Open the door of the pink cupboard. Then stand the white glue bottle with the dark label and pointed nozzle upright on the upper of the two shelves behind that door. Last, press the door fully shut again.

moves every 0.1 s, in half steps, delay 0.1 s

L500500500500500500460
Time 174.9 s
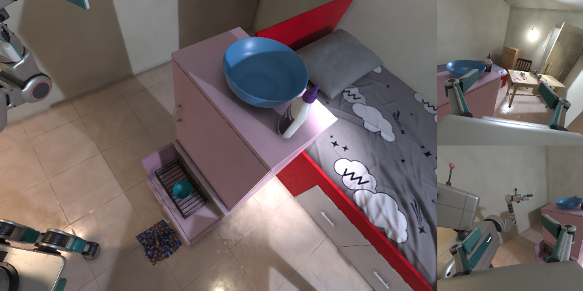C562 R405547180490507599599502510144e391623099 L442566334593507463463498407144e374644367

L512514508499498502460
L528538520500498504460
L546568533500494509460
L559592544499490511460
L562608546499486511460
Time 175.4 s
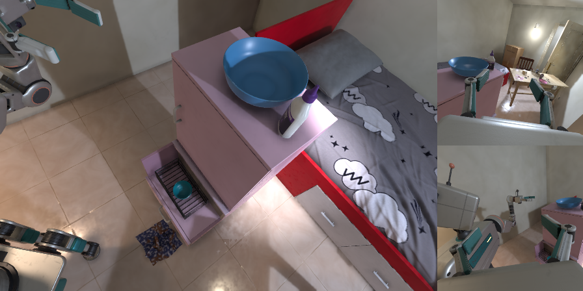C562 R405547180490507599599502510144e391623099 L447573337593510465465496406104e373648366

L560616546500484509460
L555622547501482507460e468578447
L547626545501480507476e464578441
L541628544503478508500e461578437
L534630541504478506500
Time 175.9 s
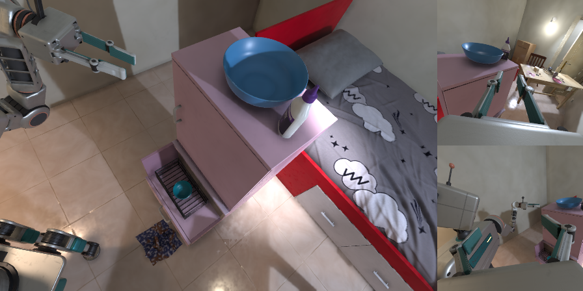C562 R405547180490507599599502510144e391623099 L459598347596515477477495403038e366664356

L527632540504478506500
L520634541502480505500
L514634540503480504500e449566416
L510636540503480504500e451562408
L503636539505478503500e453556404
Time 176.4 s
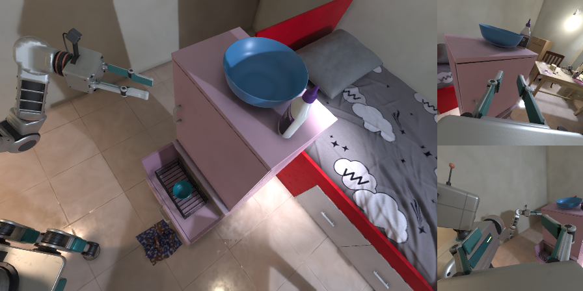C562 R405547180490507599599502510144e391623099 L464626356598519491492496400038e356680340

L501636540505478503500e455548405
L496636540504480502500e457542406
L494634539504482502500e464534409
L493636541504482502500e463526420
L494634539504482502500e449514449
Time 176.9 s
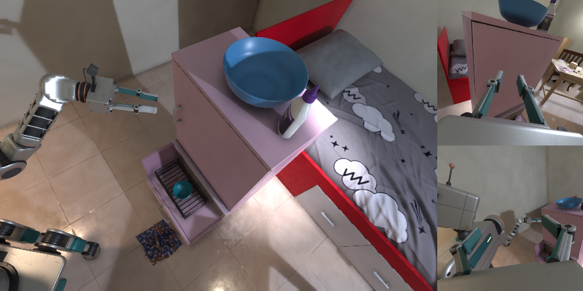C562 R405547180490507599599502510144e391623099 L464655365598520506506499400038e346690320

L496636540502482501500e433504477
L496634540501482498500e432498494
L499618535500482496500e452500488
L503590526500480491500e472502480
L506554516503484490500e490504480
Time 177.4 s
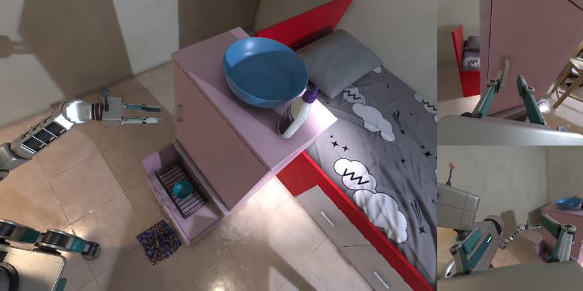C562 R405547180490507599599502510144e391623099 L463683373596519519519500402038e334692313

L505526509e495502487
L501510503501496498500e499502493
Le501500498
L500500500
hold
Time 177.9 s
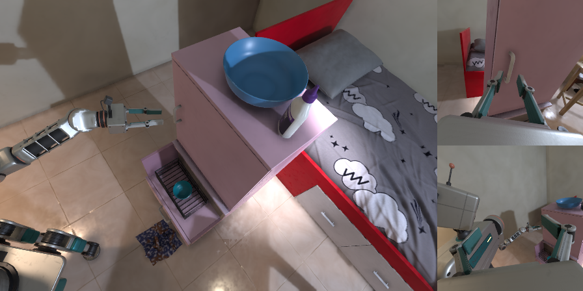C562 R405547180490507599599502510144e391623099 L464688374596515524524500403038e333692311

hold
hold
hold
L501498503
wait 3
L504500500
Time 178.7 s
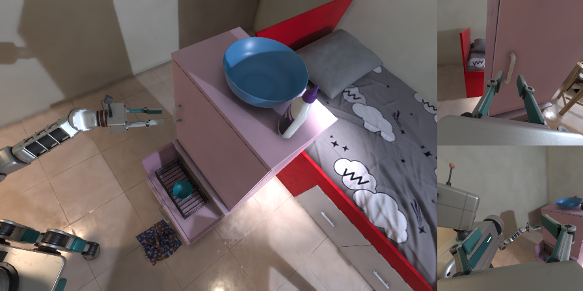C562 R405547180490507599599502510144e391623099 L464688375596515524525500403038e333692311

L522504504
L544508510501498498500
L562510514
L569512518
L564510515
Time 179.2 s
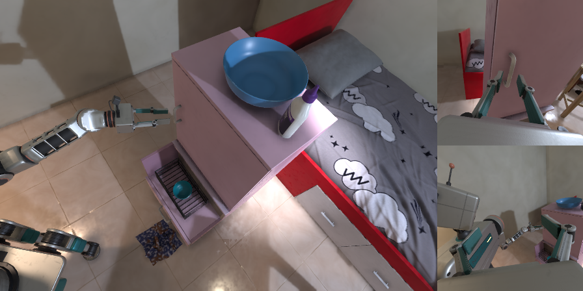C562 R405547180490507599599502510144e391623099 L472689376596514525525500403038e339692312

L551510514
L531506508
hold
hold
hold
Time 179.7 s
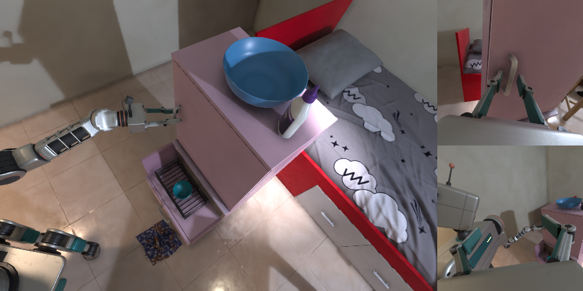C562 R405547180490507599599502510144e391623099 L480690378596514525525500403038e348691316

hold
L500500500500500500462
hold
hold
hold
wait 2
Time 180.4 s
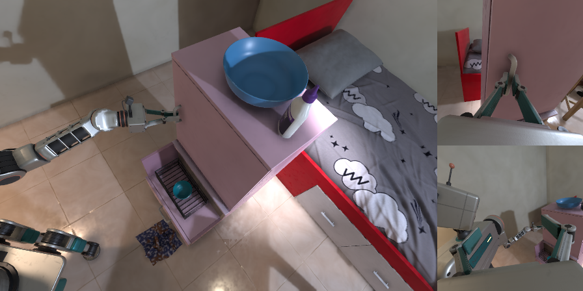C562 R405547180490507599599502510144e391623099 L480690378596514525525500403010e348691315

hold
Le490496515
Le482492529
L496500500e476492531
L488500492e474496516
L477500482
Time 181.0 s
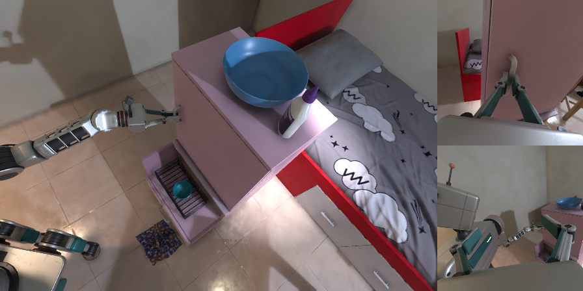C562 R405547180490507599599502510144e391623099 L480690378596514525525500403010e345690319

L464500469500504500500
L446500450499506502500
L433500432499508502500
L426500418500510500500
L423500405500512500500
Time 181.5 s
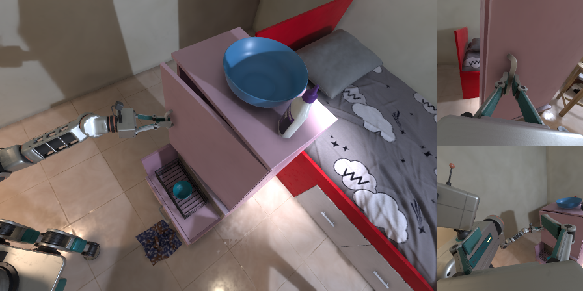C562 R405547180490507599599502510144e391623099 L471690369596515523524500403011e337691315

L424500399500514500500
L430500396500516500500e401482479
L439500400500516500500e404474501
L453500413500516500500e419472512
L465500434e441474516
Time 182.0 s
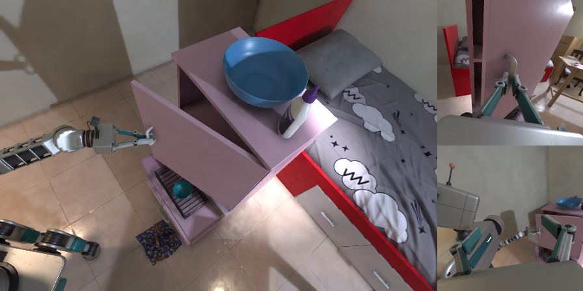C562 R405547180490507599599502510144e392623099 L458690351598514516516500401011e317690307

L481500462501508503500e465482517
Le482490514
hold
hold
hold
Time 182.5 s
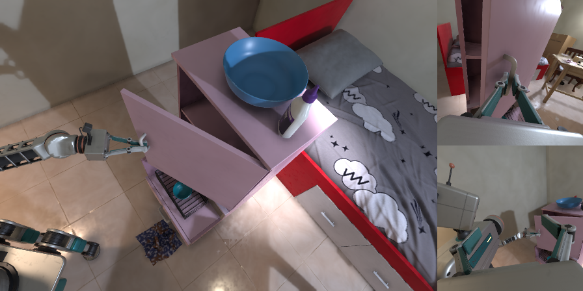C562 R405547180490507599599502510144e391623099 L454690342598515511511500401010e309687308

L498500499500502500519
hold
hold
hold
L490500497
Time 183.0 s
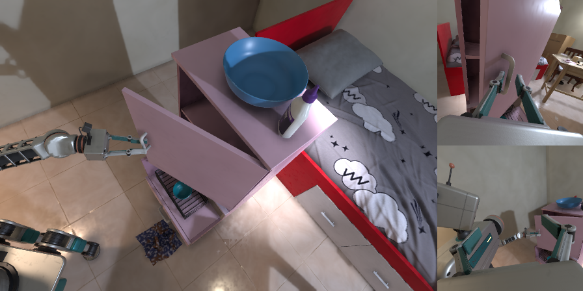C562 R405547180490507599599502510144e391623099 L453690342598515510510499401030e309686309

L464496496
L437494496501502503500
L416492504501504512500
L413490525499506520500e419444539
L424484561500504529500e441446563
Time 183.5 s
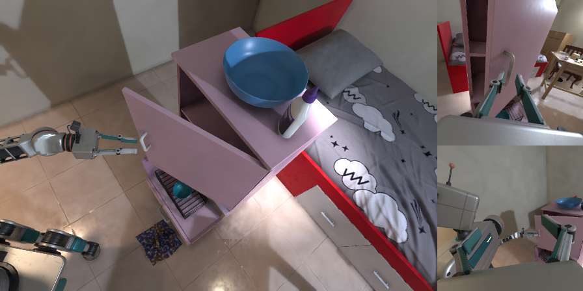C562 R405547180490507599599502510144e391623099 L443690342598518509509500400030e300682310

L449478593500502531470e472450591
L479470614500498531500e507460610
L510462618500498529500e537464626
L540452610498500523500
L568442595497506521500
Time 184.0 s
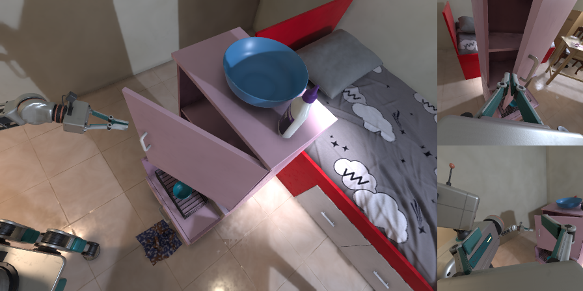C562 R405547180490507599599502510144e391623099 L436684362592539508508502400000e295672329

L587436573493508519500
L599432552491512518500
L606428533491514518500
L609426522491516518500
L611424509490518520500
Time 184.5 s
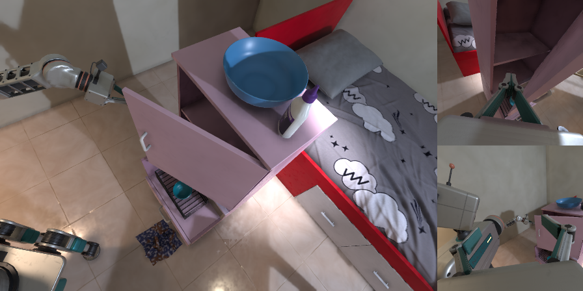C562 R405547180490507599599502510144e392623099 L455670376586552498500496400000e316660359

L607420498490518520500
L599412488492518521500
L588404478495518520500
L574396467500518518500
L560392453503516517500
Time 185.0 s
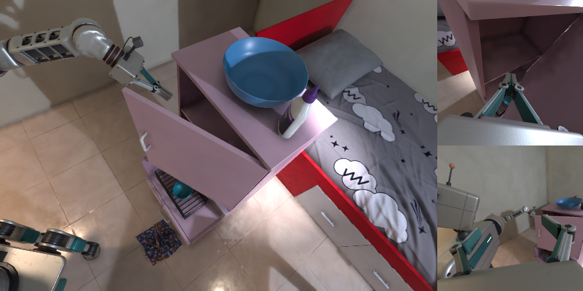C562 R405547180490507599599502510144e392623099 L477652374575563483487489401000e344637377

L546390440507514517500
L533394427509512518500
L523402416515512520500
L516420412518512522500
L516452421521512521500
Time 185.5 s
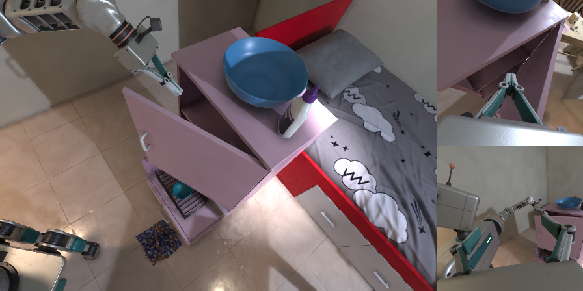C562 R405547180490507599599502510144e392623099 L485630360564574481478493403000e362609381

L524496436517510519500
L538540458
L543566470
L532564466
L510546456
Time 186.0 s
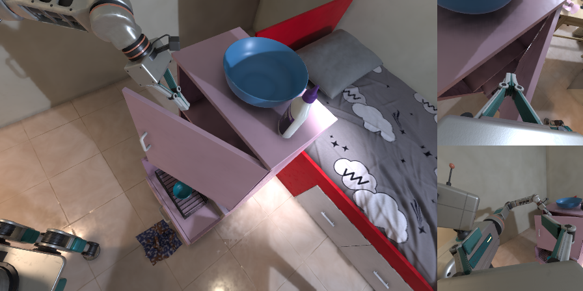C562 R405547180490507599599502510144e392623099 L492633348554583485474500404000e374589377

L484524441499502497500
L464510427499504497500
L449502407499508497500
L445502389499508497500
L449500376500508496500e499504502
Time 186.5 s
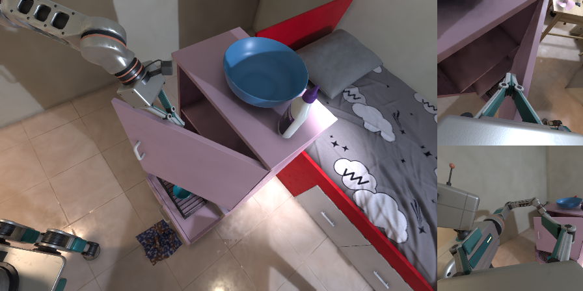C562 R405547180490507599599502510144e392623099 L487637334555582483471500404000e374590377

L455500372498508495500
L466500368497510496500
L477500367497510496500
L488500363497510496500
L499500364497510496500
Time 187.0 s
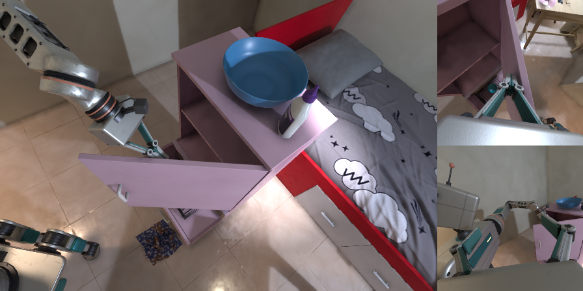C562 R405547180490507599599502510144e391623099 L480637306557580479465500406000e377586375

L511500366497512496500e575440441
L520500374497510496500e578450435
L525500388497510496500
L526500408
L525498430497506496500
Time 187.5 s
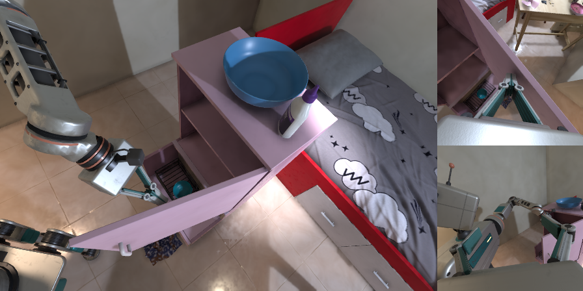C562 R405547180490507599599502510144e391623099 L483637279557578475459500409000e392573362

L519500451
L513500473
hold
L501500498
hold
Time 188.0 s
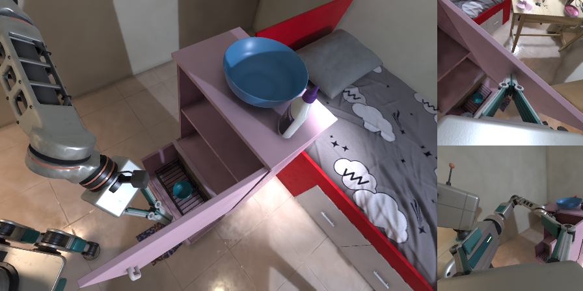C562 R405547180490507599599502510144e391623099 L486637271557577473457500410000e399569355

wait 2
L497502507510500498500
L493504514521498497500
L489502523533496491500
L489496532541496489500
L490490544543500485500
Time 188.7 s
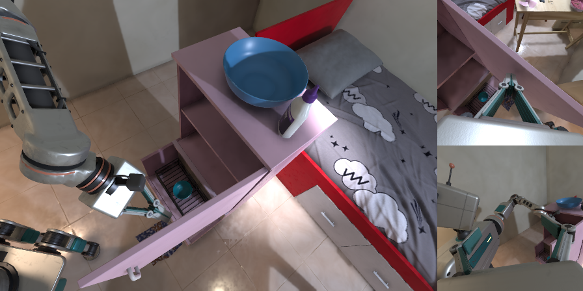C562 R405547180490507599599502510144e391623099 L485638273559578481458509410000e400566353

L492482554544502483500
L492476563544506481500
L491472569544508481500e472468502
L488468576543514485500
L484468583541516489500
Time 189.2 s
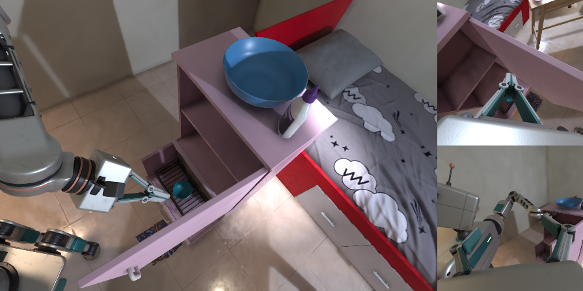C562 R405547180490507599599502510144e391623099 L483634284569573503459542419000e397557350

L481468591541520493500
L474472596541522498500
L468476598539526503500
L460482603536528508500
L452486608532528516500
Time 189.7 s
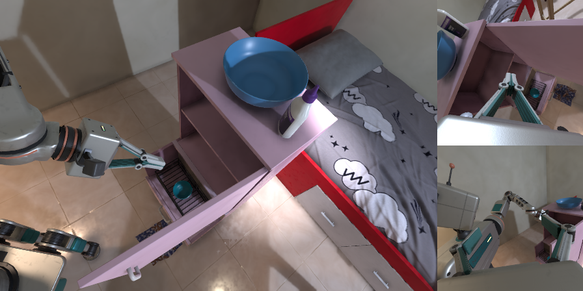C562 R405547180490507599599502510144e391623099 L478628304574567513451566443000e383556359

L446486612525528521500e390550571
L444486602516524523500e393552562
L444484589505520522500e394526540
L445482578497518521500e396490514
L444472571486518515500e385470498
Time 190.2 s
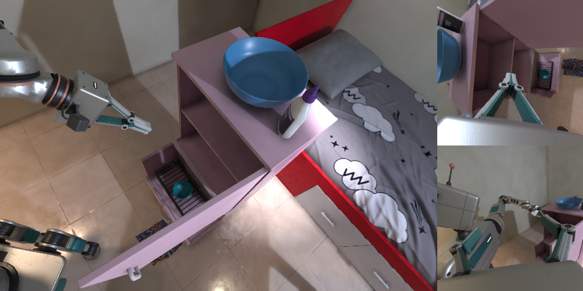C562 R405547180490507599599502510144e391623099 L467625326567574510433565465000e359565373

L444466566477516511500e384480497
L448458557468516502500e388514506
L457456544462516495500
L466454530460516487500
L474454521459514483500
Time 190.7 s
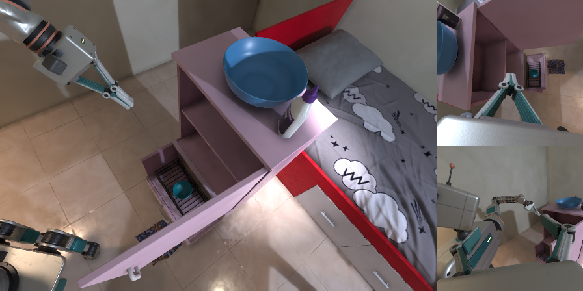C562 R405547180490507599599502510144e391623099 L456617339563577488425555464000e335565375

L482454518460510476500
L490456517461508475540
L494460517463504471540
L499462515466502470540
L506466516466498468540
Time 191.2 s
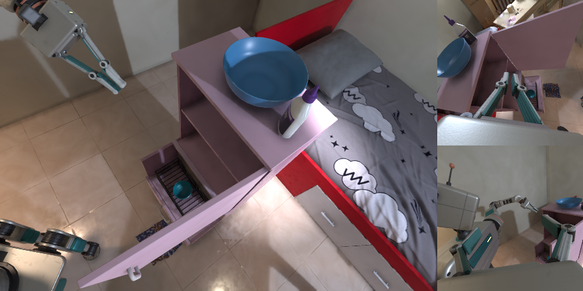C562 R405547180490507599599502510144e391623099 L452608343572558462431556454021e321581378

L510468516466496468500
L515476516467494467500
L518482513469490467500
L525488508469486467500
L530492503468484469500
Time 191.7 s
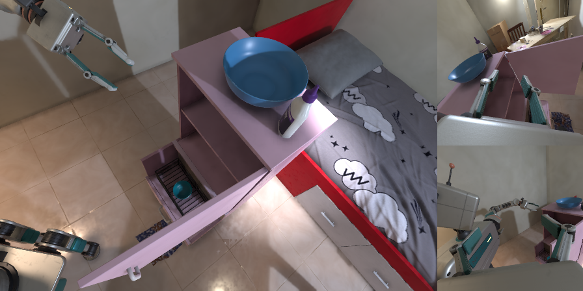C562 R405547180490507599599502510144e391623099 L454602347584528454447557438060e315596379

L535496497467482471500
L540500490466480473500
L544500483466478475500
L547498476467478477500
L548494470465476481500
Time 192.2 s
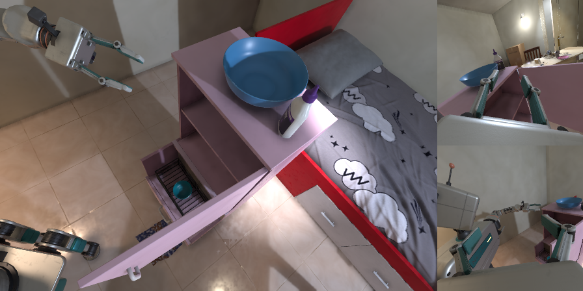C562 R405547180490507599599502510144e391623099 L461601346593499463468549419060e318612379

L551490467464476483500
L559484466463474484500
L566478465462474486500
L583472467464472492500
L599470470466472497500
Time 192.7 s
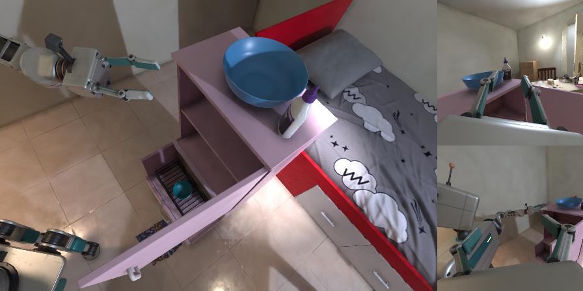C562 R405547180490507599599502510144e391623099 L473598339596479483489528405060e332618382

L615466473471472501500
L623466475477472507500
L627462472481472511500
L627460468485474513500e662406445
L625458462487474514500e656400429
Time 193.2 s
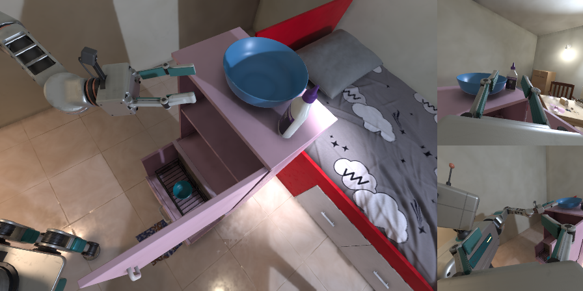C562 R405547180490507599599502510144e391623099 L497591333597478506508507401060e366603380

L623456457488472516500e648400414
L619454451489470519500
L616456443488468521500
L608462441487466523500
L597470440486464524500
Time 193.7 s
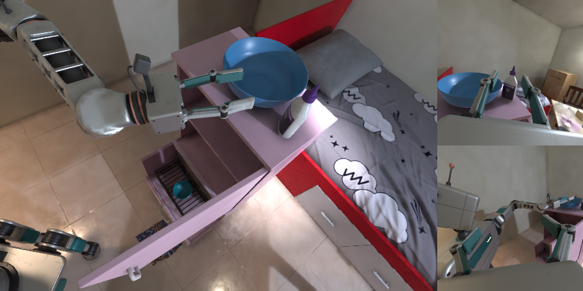C562 R405547180490507599599502510144e391623099 L523582324596491527528501404060e398583362

L582480453485462526500
L567490466485464526500
L547500485488468525500e560472385
L531504500490474520500e541480411
L517504506494482513500
